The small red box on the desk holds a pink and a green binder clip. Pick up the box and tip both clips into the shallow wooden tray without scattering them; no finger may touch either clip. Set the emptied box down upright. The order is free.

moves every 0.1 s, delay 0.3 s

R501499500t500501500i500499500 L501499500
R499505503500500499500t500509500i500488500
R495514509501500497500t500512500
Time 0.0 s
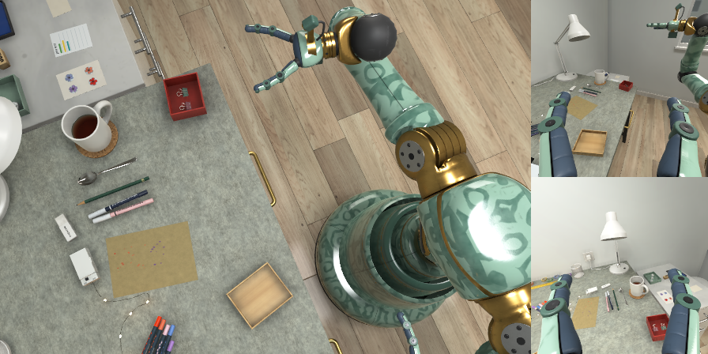C577 R491656334401507486486505599083t500451596i500549597e536707371 L534674233436507576576499564083t500550596i500451597e571729179

R490525516502500495500t500511500i500489500
R486534522502499493500t500508499i500490499
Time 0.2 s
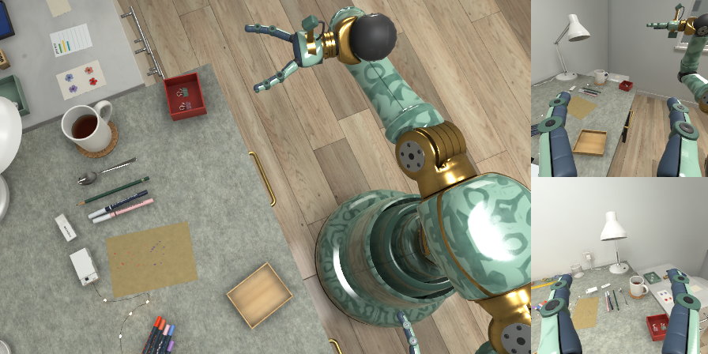C577 R491656334401507486486505599083t500451597i500548597e536707371 L533674233436507576576499564083t500550596i500451597e571729179

R484540525502499492500t500507500i500489500
R483543526502499491500t500506500i500489500
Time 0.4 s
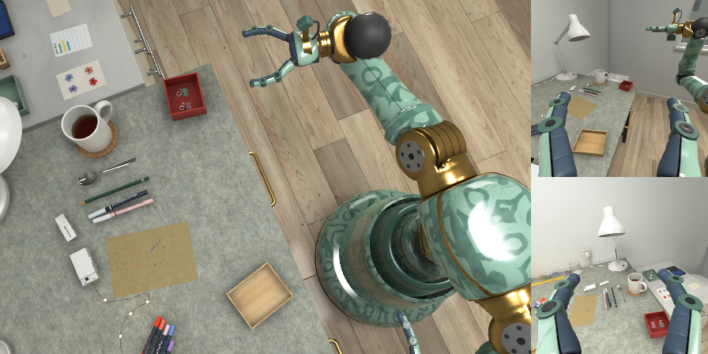C577 R489660336402510486486505599068t500460597i500538597e535710370 L533674233436507576576499564083t500550596i500451597e571729179

R482544526503499490500t500506500i500488500
R482544526503499490500t500506500i500488500
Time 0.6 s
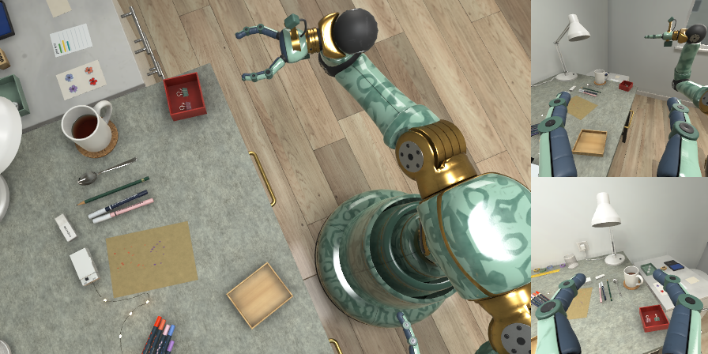C577 R485670343403517485486504599056t500466596i500532597e533723365 L533674233436507576576499564083t500550596i500451597e571729179

R482544525503499490500t500507500i500489500
R481544525503499489500t500507500i500495500
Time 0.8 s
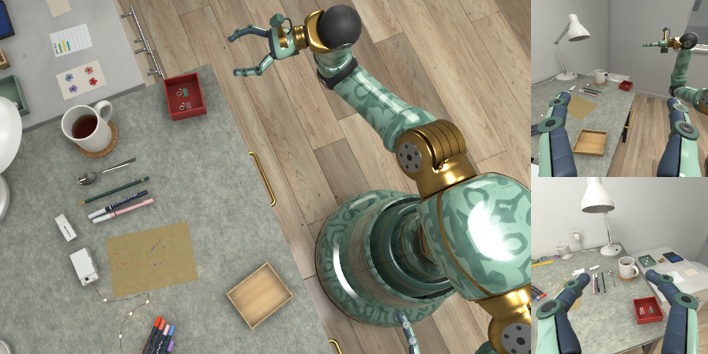C577 R482678347404523485485504599048t500468597i500527597e534727364 L533674233436507576576499564083t500550596i500451597e571729179

R481544524503499488500t500509500i500496500
R481544523503499488500t500505499i500491497
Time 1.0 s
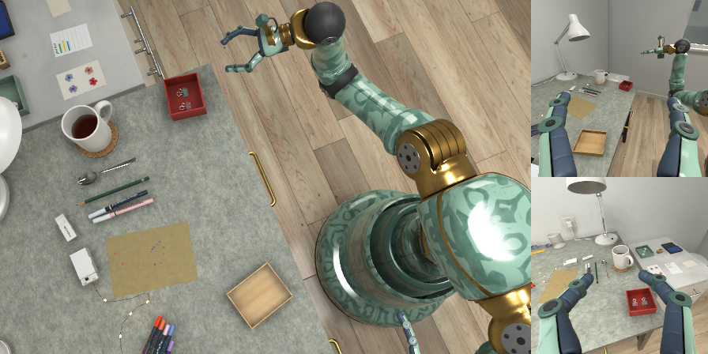C577 R478688353406530485485503599038t500472597i500521597e535733361 L533674233436507576576499564083t500550596i500451597e571729179

R481544521504498487500t500518494i500473486e508503503
R481544519504498486500t500505499i500493498e506498505
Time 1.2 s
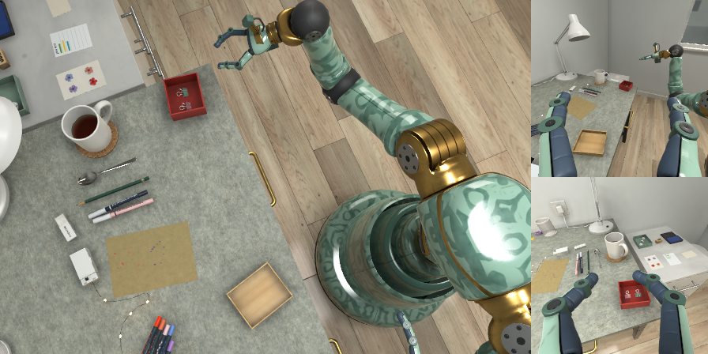C577 R474697358409538484484502599030t500476597i500517597e537737360 L533674233436507576576499565083t500550596i500451597e571729179

R481543517504498485500t500517494i500482491
R481542515504498484500t500496503i500515507
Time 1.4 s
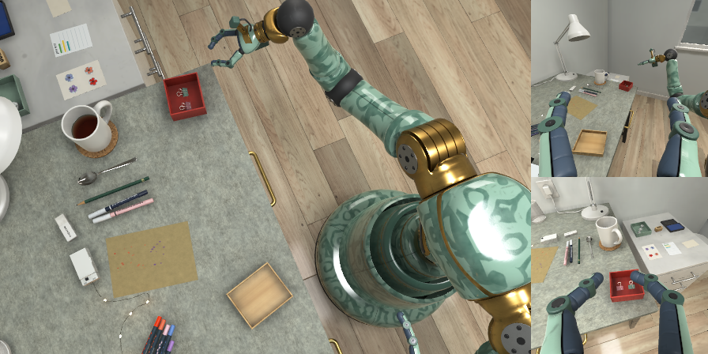C577 R469707363413547484483501599021t500481596i500512596e539739359 L533674233436507576576499565083t500550596i500451597e571729179

R483539512504498484500i500514505
R485534508503498485500
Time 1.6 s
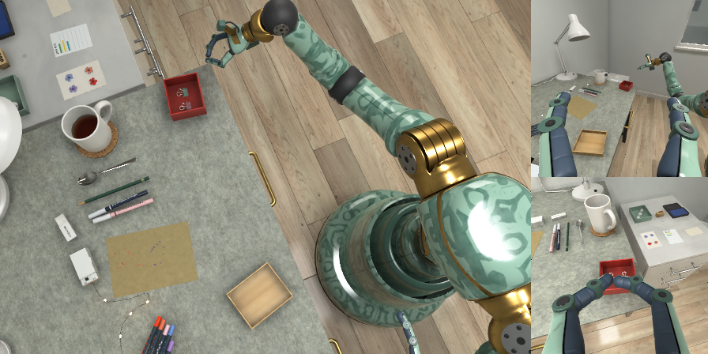C577 R464720368421559484481500598000t500490594i500501592e540739361 L533674233436507576576499565083t500550596i500451597e571729179

R489526504503498489500
R492519501502498494500
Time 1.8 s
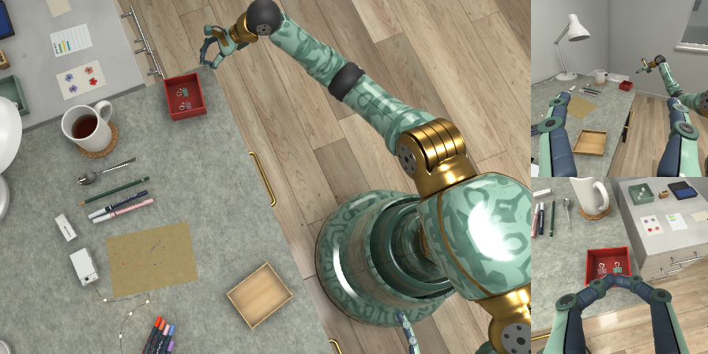C577 R461727370427566485480500598002t500490594i500503593e540737361 L533674233436507576576499565083t500550596i500451597e571729179

R496511500501499497500
R499503499
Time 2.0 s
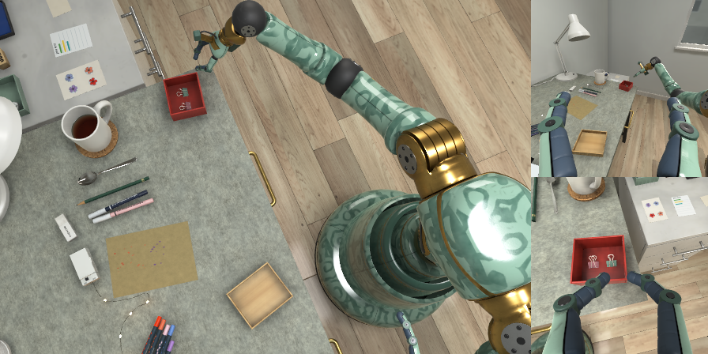C577 R458734371435574485478500598016t500486596i500513596e538735362 L533674233436507576576499565083t500550596i500451597e571729179

hold
L502500499
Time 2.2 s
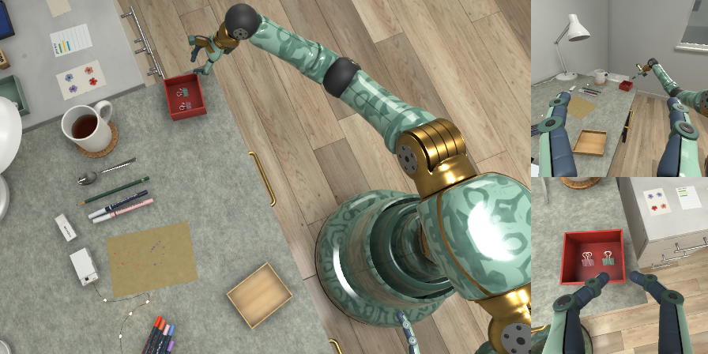C577 R456738372437577485477500597018t500485596i500514596e537734362 L533674233436507576576499565083t500550596i500451597e571729179

hold
hold
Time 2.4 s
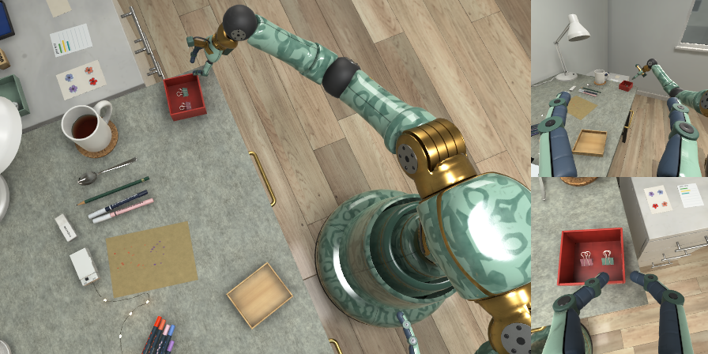C577 R456738372438577485477500597018t500485597i500515596e537733362 L533674233436507576576499565083t500550596i500451597e571729179

hold
hold
R502498499
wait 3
R498504500
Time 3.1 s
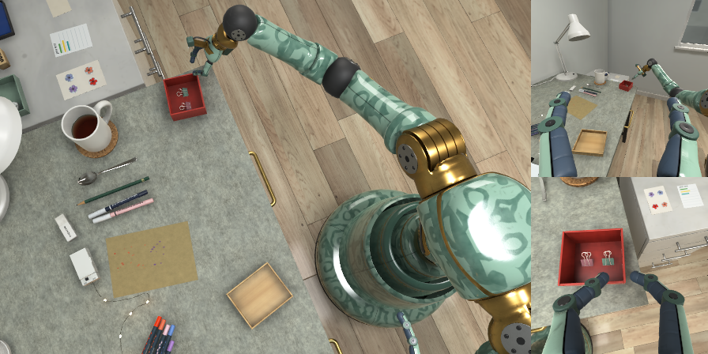C577 R456738371438577485477500597018t500485597i500515596e537733362 L533674233436507576576499565083t500550596i500451597e571729179

R495511501500501500500
R491516500
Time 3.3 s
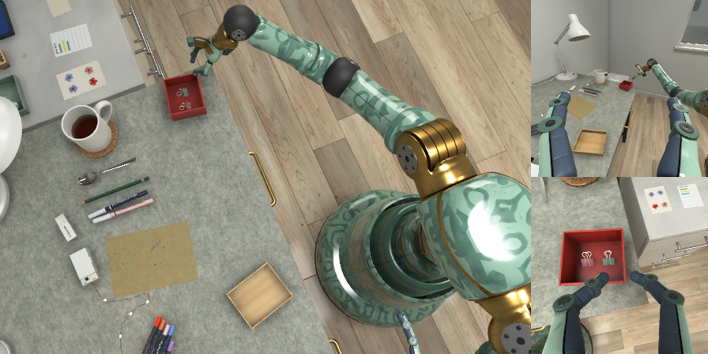C577 R456738371438577485477500597018t500485597i500515596e537733362 L533674233436507576576499565083t500550596i500451597e571729179

R489518500500501500500
R488518499
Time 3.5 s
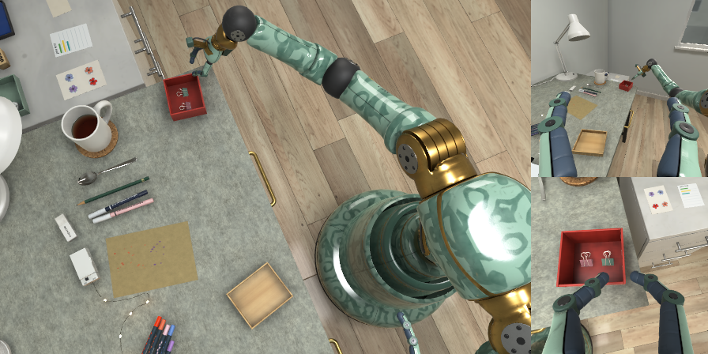C577 R455740372438577485477500597018t500485597i500515596e537734362 L534674233436507576576499565083t500550596i500451597e571729179

R489517498
R492512498
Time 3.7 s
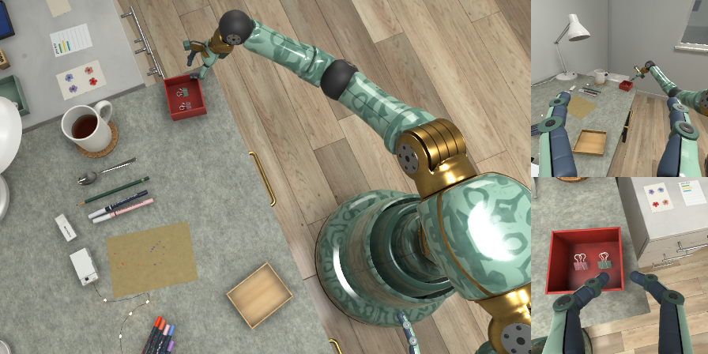C577 R453743372438577486478500597018t500485597i500515596e536734361 L533674233436507576576499565083t500550596i500451597e571729179

R495507498
R498503499
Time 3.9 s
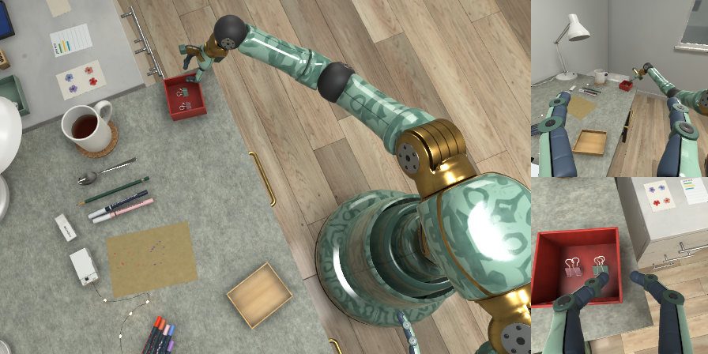C577 R450748371438577486478500598018t500485597i500515596e534734360 L533674233436507576576499565083t500550596i500451597e571729179

hold
hold
